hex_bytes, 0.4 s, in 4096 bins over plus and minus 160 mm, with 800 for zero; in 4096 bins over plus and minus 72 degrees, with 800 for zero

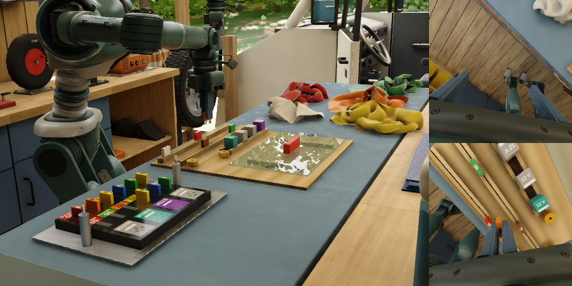R -32 337 1421, 1 100 0, 62 -1 -78, 8. L 4 202 1916, 0 100 0, -3 0 -100, 110. Base. Camera 435, -1 29 96, 100 3 0

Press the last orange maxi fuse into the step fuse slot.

429AC279F804805959FFF800800800800800800000800800800
